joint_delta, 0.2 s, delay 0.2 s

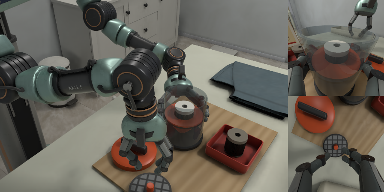R joints 35 9 74 10 -104 -13, 607 -304 906, 8 2 -100, 98 18 9, 29, tips 0 -23 146, 12 22 147, -12 22 147. L joints 33 -11 41 72 -58 -9, 643 -82 886, 34 -90 -26, -93 -36 0, 111, tips 0 64 146, 12 -64 147, -12 -64 147. Torso joints 757. Base. Camera 724 -689 1372, -26 78 -57, 95 31 0

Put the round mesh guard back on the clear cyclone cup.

R523490412473524488499t500500500i500500500m500501500 L500500501499500500485t500465501i500529502m500529501 B500500500
